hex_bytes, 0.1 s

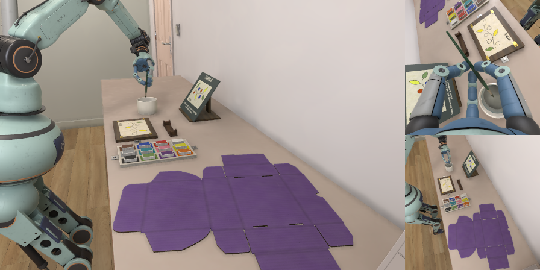R -238 261 1340, 22 64 -73, -63 67 40, 10, tips 0 -13 146, 10 6 145, -12 7 147. Base. Camera 418, 0 35 94, 100 0 0

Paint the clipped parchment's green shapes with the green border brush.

7AD87D852800800800FFF800800800800800800800800800800800800
